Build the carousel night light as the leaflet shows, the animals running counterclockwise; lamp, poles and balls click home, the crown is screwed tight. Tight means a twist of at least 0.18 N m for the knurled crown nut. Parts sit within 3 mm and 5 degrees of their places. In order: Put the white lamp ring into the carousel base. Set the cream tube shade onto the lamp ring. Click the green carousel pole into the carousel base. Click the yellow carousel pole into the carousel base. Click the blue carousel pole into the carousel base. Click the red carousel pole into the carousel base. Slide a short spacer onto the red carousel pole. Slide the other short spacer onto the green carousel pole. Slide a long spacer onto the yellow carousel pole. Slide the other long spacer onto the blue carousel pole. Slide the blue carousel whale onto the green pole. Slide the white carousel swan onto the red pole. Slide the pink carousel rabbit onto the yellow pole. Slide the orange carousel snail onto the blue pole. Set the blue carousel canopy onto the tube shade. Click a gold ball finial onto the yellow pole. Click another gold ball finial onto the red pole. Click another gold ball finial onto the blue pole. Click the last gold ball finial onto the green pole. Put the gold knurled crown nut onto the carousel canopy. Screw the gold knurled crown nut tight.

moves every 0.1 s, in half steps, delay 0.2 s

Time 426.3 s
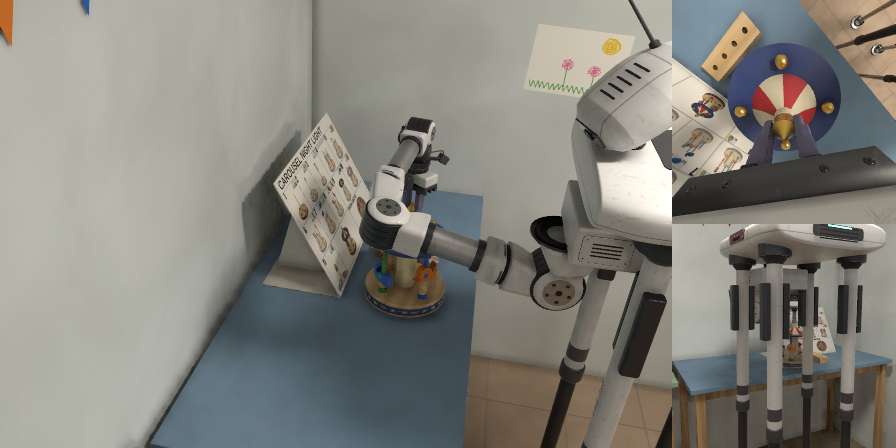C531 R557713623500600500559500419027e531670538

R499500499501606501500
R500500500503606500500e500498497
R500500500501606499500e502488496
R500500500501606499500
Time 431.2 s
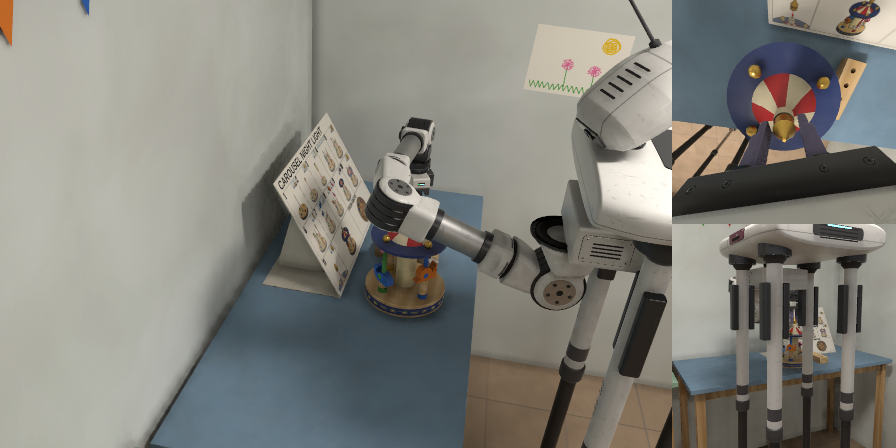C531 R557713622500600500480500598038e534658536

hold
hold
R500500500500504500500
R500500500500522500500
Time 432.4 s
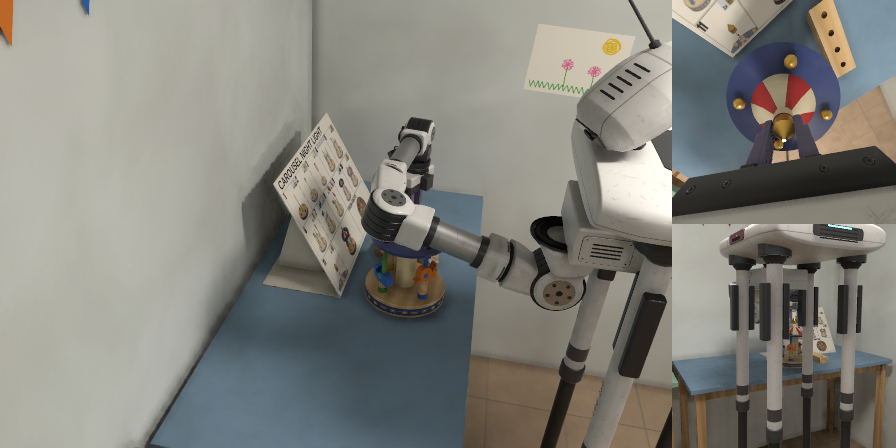C531 R557713622500600500561500579027e532664537

R499500499500606500500e494530505
R500500500503606500500
R500500500503606500500e500496497
R500500500500606500500
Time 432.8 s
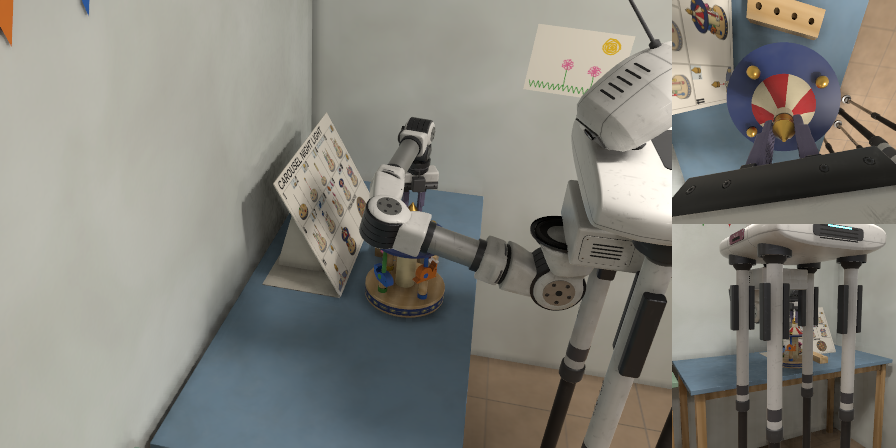C531 R557713622500600499599500513027e531669538

R499500499500604500500
R499500499500606500500
R499500499500606500500e502486496
R500500500501606501500
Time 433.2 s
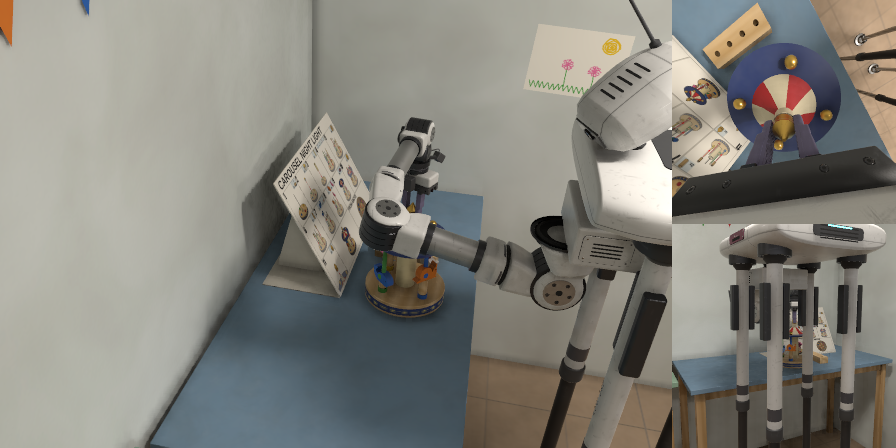C531 R557713622500600500573500432027e531671538

R500500500501606501500
R500500500500606500500
R499500499501606499500e502488496
R499500499503606500500
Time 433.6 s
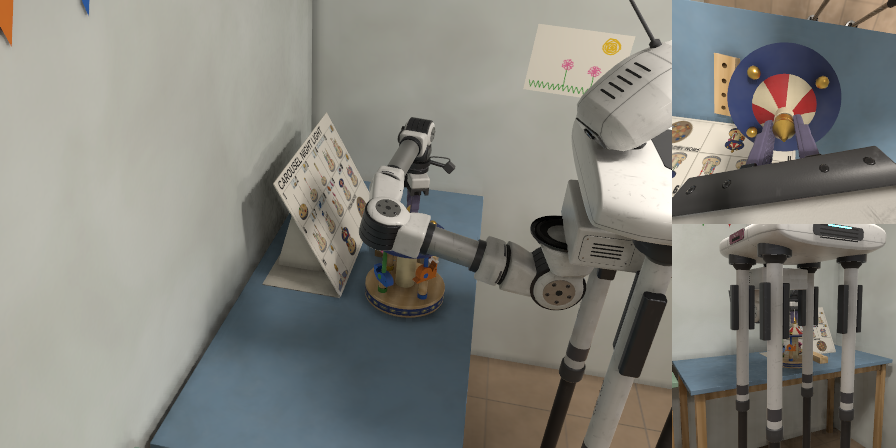C531 R557713622500600500503500400027e531670538

R499500499501606501500
R500500500500606500500
R501500499500606500500e502488496
R500500500500606500500
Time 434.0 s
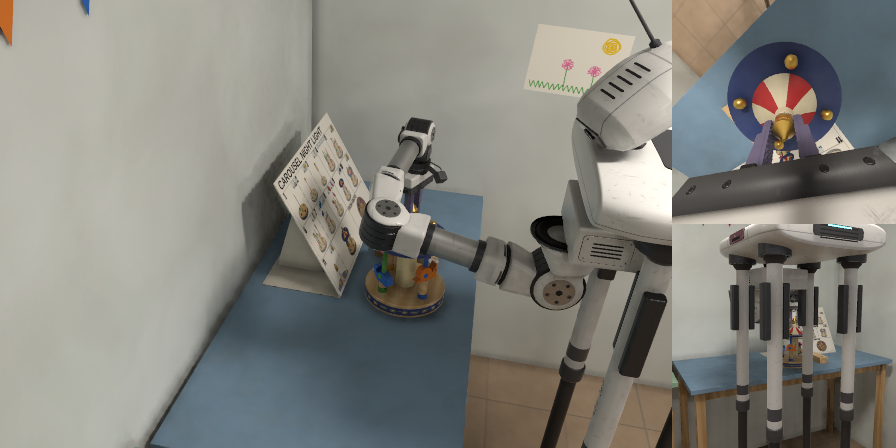C531 R557713622500600500432500427027e531671538

R499500499500602500500e500500500
R499500499500584500500
R500500497500560500500
R500500500500532500500
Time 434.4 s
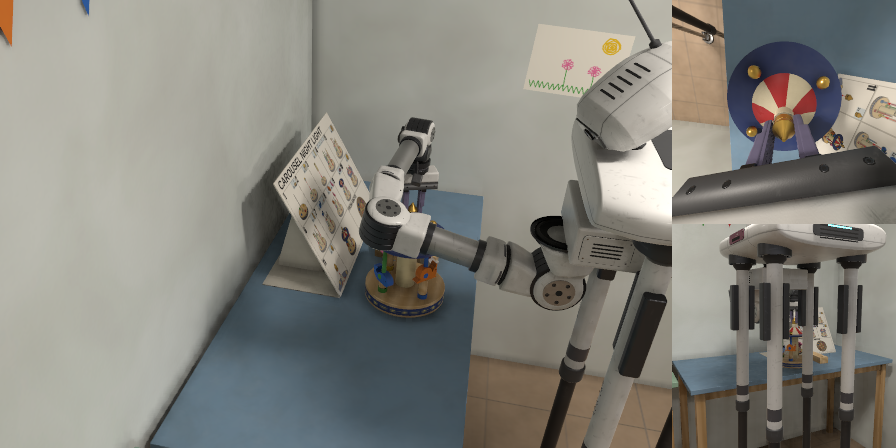C531 R557713622500600500400500494027e531670538

hold
R499500499500502500500
hold
hold
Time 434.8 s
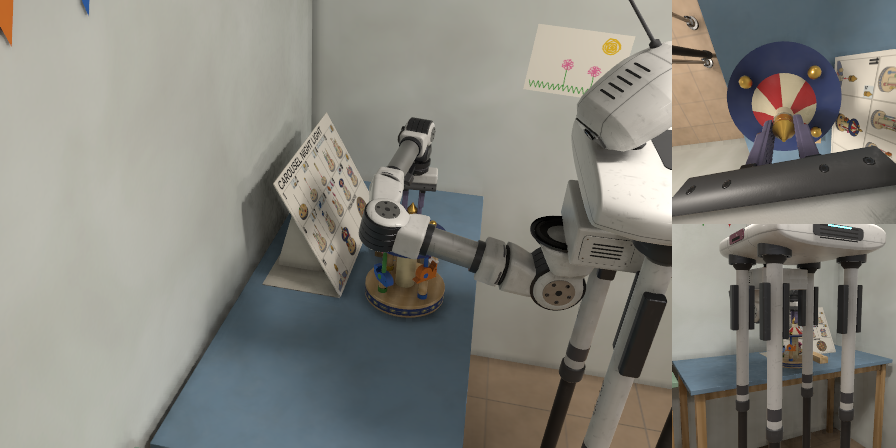C531 R557713622500600500401500514027e531671538

R499500499500500500511
hold
hold
hold
R503500500500496500500
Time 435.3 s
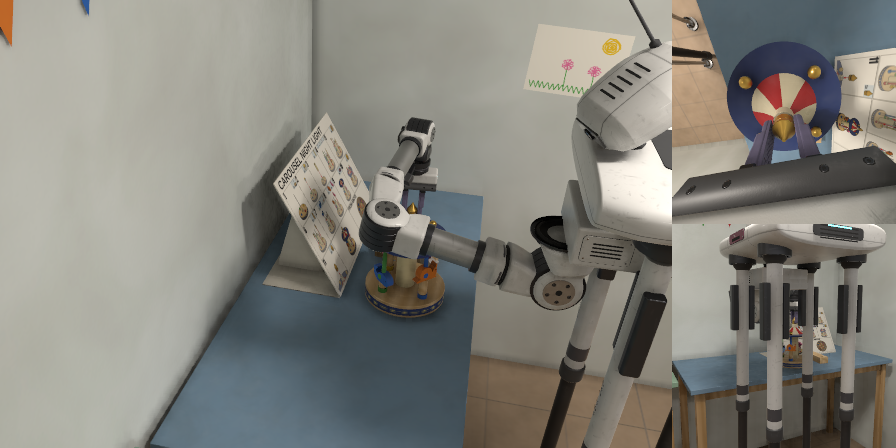C531 R557713622500600500401500515035e531672538

R503500500500478500500
R500500500500454500500
R499500501500426500500
R500500500500406500500
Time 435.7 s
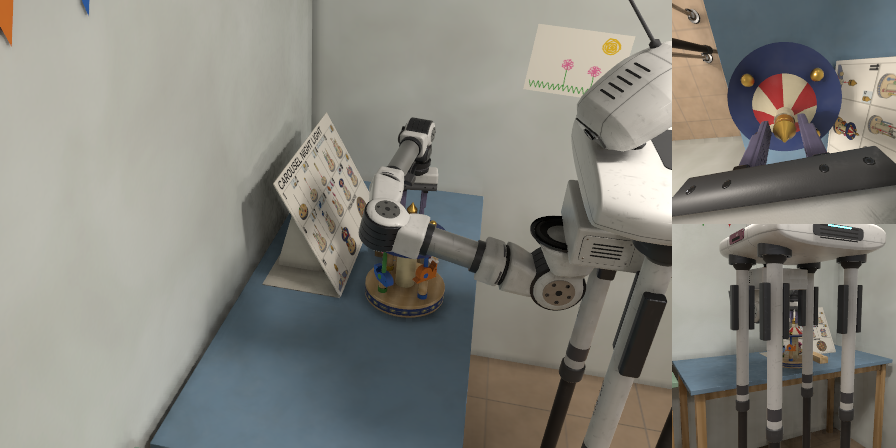C531 R557713622500600500400500508038e531671538

R500500500500396500500
R500498500500394500500
R500498500499394499500
R500500500500394497500
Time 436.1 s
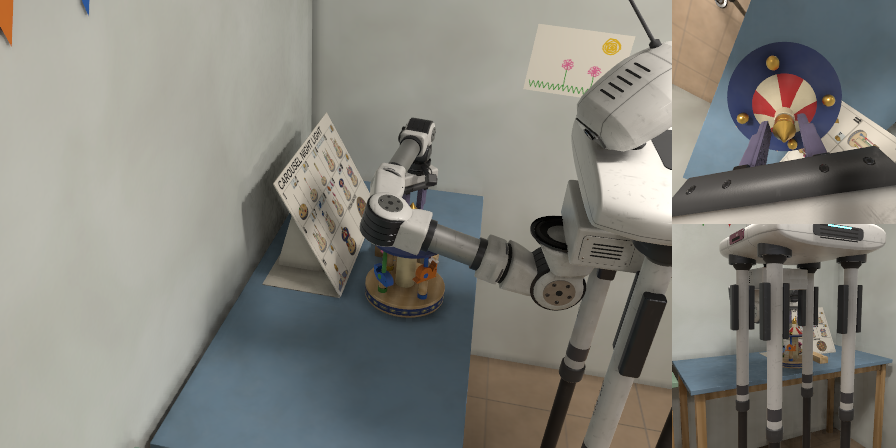C531 R557713622500600500421500439038e531667537

R500500500500394500500
R500500500500394500500
R500500500500394500500
R500500500500394500500
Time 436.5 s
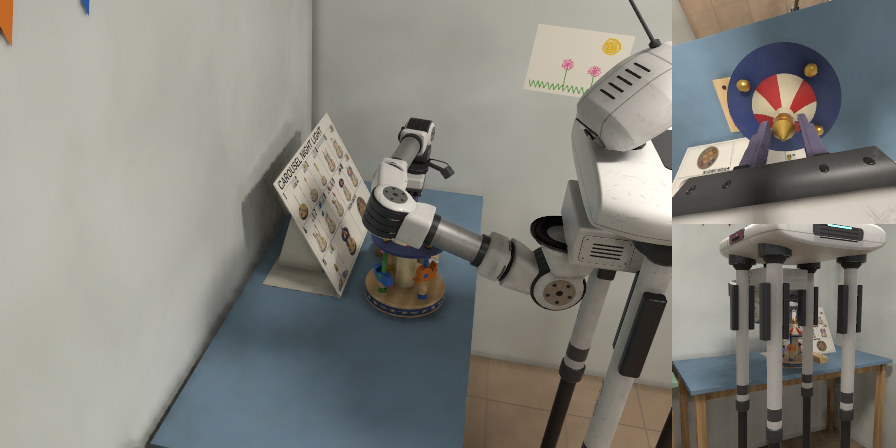C531 R557713622500600500487500401038e532662536

R500500500499394499500e504488499
R500500500499394499500e500500500
R500500500500394500500
R500500500500394500500e497506500
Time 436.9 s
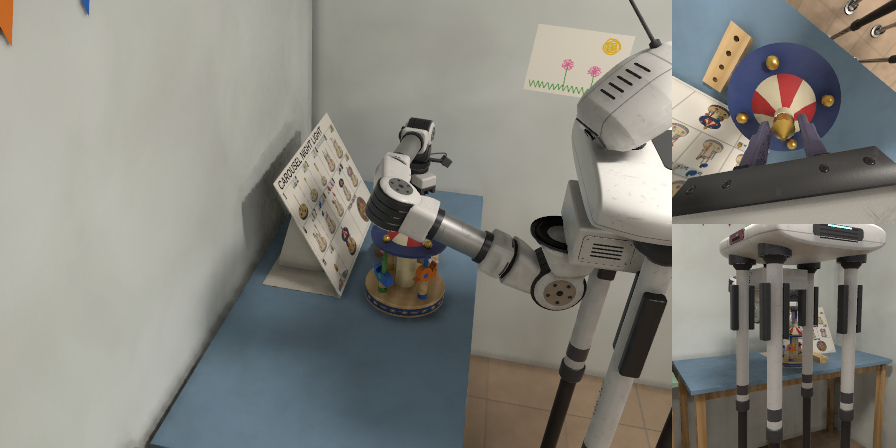C531 R557713622500600500562500421038e534657535

R500500500500394500500e496510498
R500500500500394500500e500500500
R500500500500394500500e499504501
R500500500500394500500
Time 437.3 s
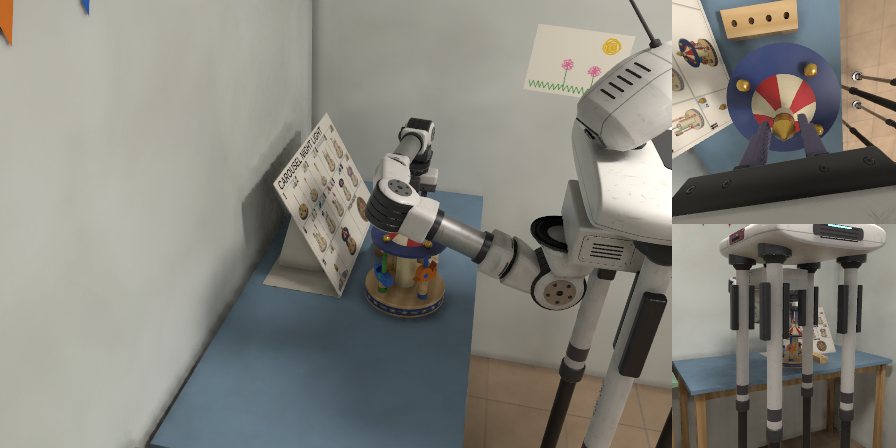C531 R557713622500600500599500488038e534658535

R500500500499396499500e504490502
R500500500499394499500e500504503
R500500500500394500500
R500500500500394500500e500502500
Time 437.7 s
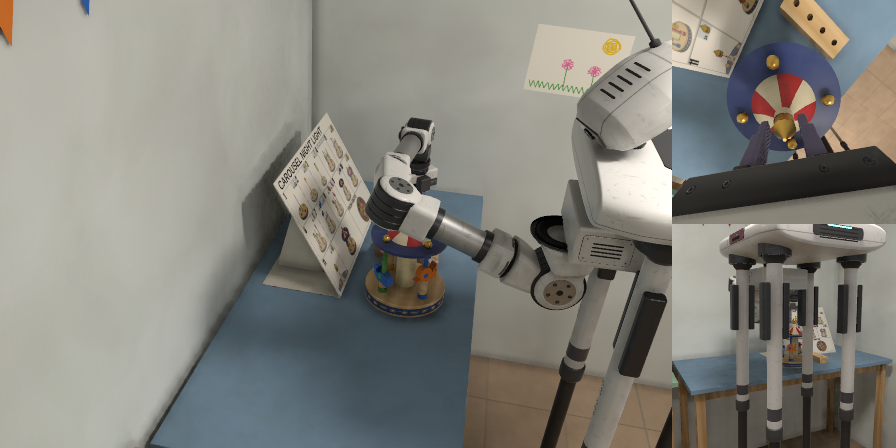C531 R557713622500600500579500561038e534656535

R500498500500394500500e497508500
R500500500499398499500
R500500500497416500500e503492500
R500500500500440500462e496514504
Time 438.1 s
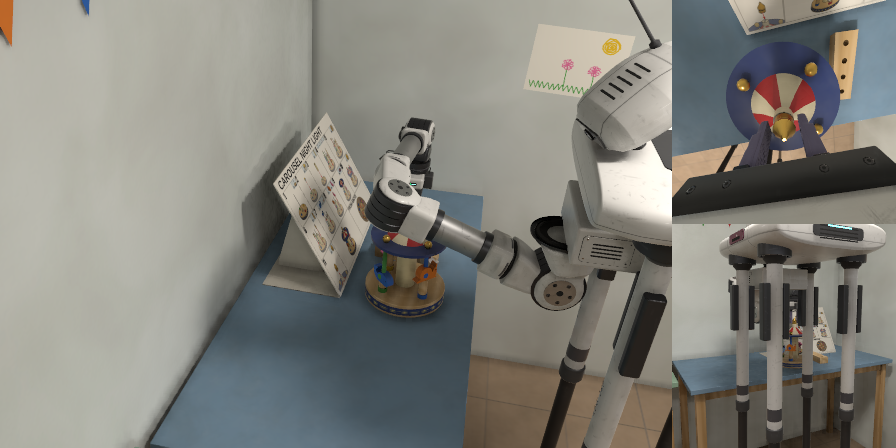C531 R557713622500600500512500599038e534658535

R500500500500468500500
R499502499500488500500
hold
hold
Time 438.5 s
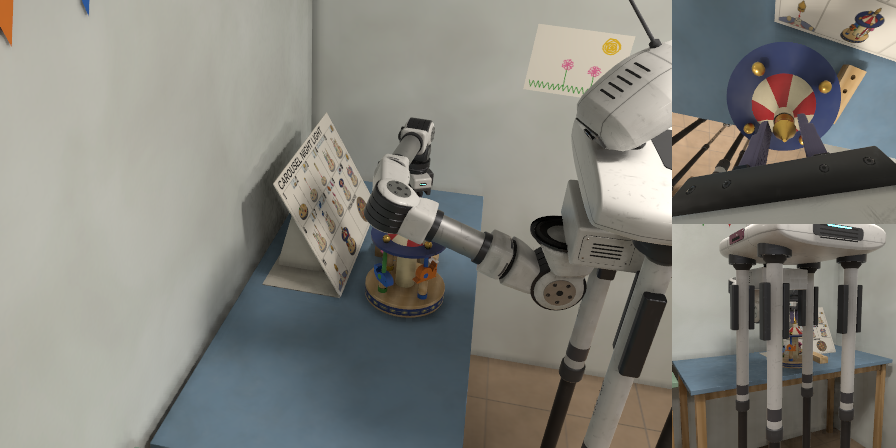C531 R557713622500600500476500597038e534658535

hold
R501500499500504500500
R501500499500524500500
R501500499500546500500
R501500499500574500500
